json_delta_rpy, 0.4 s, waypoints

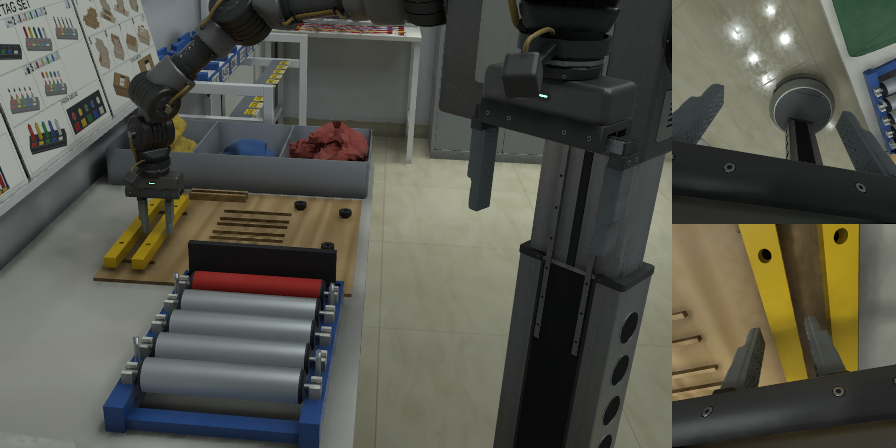R 358 -715 48, 0 0 -100, 68 -73 0, 40. L 564 287 452, 0 0 -100, 0 -100 0, 110. Base. Camera 1097 598 691, -64 -66 -39, -73 68 3

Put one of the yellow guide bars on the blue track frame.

{"right": {"position": {"x": -2.1, "y": -2.0, "z": -12.5}, "rotation": {"roll": -0.1, "pitch": -0.1, "yaw": 0.0}}, "left": {"position": {"x": 0.2, "y": 0.3, "z": -0.2}}, "base": {"forward": 0.0, "left": -0.2, "turn_left": 0.0}}
